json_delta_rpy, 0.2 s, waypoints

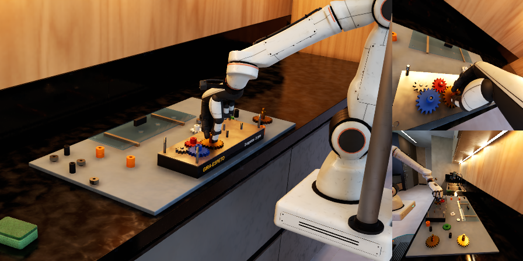R 475 49 95, -1 -1 -100, 81 -58 0, 7, tips 22 53 176, 34 82 178, 9 80 177, -15 61 79, -31 59 72. Base. Camera -362 1471 736, 50 -79 -36, -83 -55 5

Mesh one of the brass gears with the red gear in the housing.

{"arm": {"position": {"x": 0.1, "y": 0.4, "z": -1.1}, "rotation": {"roll": 0.0, "pitch": -0.2, "yaw": 0.0}, "grip": 0.00, "thumb": {"thumb_x": 0.0, "thumb_y": 12.0, "thumb_z": -4.0}, "index": {"index_x": -1.5, "index_y": -7.7, "index_z": -2.5}, "middle": {"middle_x": 0.0, "middle_y": -5.0, "middle_z": -2.0}, "ring": {"ring_x": 0.0, "ring_y": -0.2, "ring_z": 0.0}, "little": {"little_x": 0.8, "little_y": -0.3, "little_z": 0.5}}, "base": {"forward": 0.4, "left": 0.6, "turn_left": 0.0}}
